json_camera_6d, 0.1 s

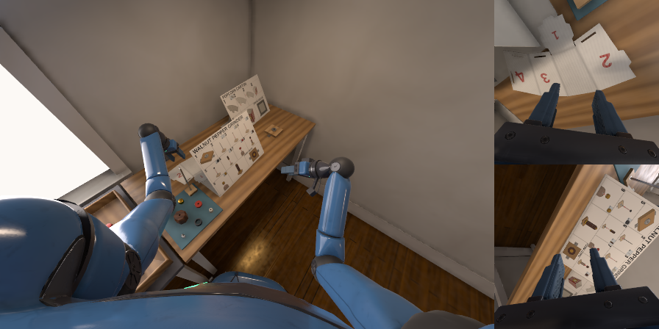R 179 30 721, -58 8 81, -81 -20 -55, 40. L -371 -39 884, 17 43 89, -97 23 7, 50. Base. Camera 806, 0 -63 -77
{"right": {"position": [0.179, 0.030, 0.721], "rotation": [-0.115, 0.977, -0.177, -0.809, -0.196, -0.554], "gripper": 0.040}, "left": {"position": [-0.371, -0.039, 0.884], "rotation": [0.175, 0.874, -0.454, -0.969, 0.234, 0.075], "gripper": 0.050}, "base": [0.000, 0.000, 0.000]}

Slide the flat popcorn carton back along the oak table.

{"right": {"position": [0.179, 0.030, 0.721], "rotation": [-0.116, 0.977, -0.177, -0.809, -0.196, -0.555], "gripper": 0.040}, "left": {"position": [-0.385, 0.005, 0.909], "rotation": [-0.169, 0.890, -0.424, -0.975, -0.088, 0.205], "gripper": 0.050}, "base": [0.000, 0.000, 0.000]}
